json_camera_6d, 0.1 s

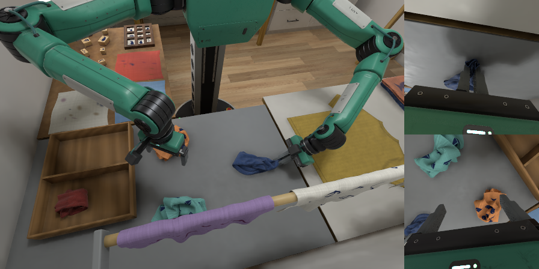R -109 62 577, -3 52 85, -93 -32 17, 107. L 309 111 769, -59 50 63, 18 84 -51, 8. Base. Camera 719, 3 -52 -85
{"right": {"position": [-0.109, 0.062, 0.577], "rotation": [-0.363, 0.787, -0.498, -0.931, -0.324, 0.166], "gripper": 0.107}, "left": {"position": [0.309, 0.111, 0.769], "rotation": [0.786, 0.187, 0.589, 0.178, 0.844, -0.506], "gripper": 0.008}, "base": [0.000, 0.000, 0.000]}

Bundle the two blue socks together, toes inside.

{"right": {"position": [-0.108, 0.062, 0.577], "rotation": [-0.363, 0.787, -0.498, -0.931, -0.325, 0.166], "gripper": 0.107}, "left": {"position": [0.309, 0.109, 0.766], "rotation": [0.800, 0.174, 0.574, 0.178, 0.845, -0.504], "gripper": 0.005}, "base": [0.000, 0.000, 0.000]}
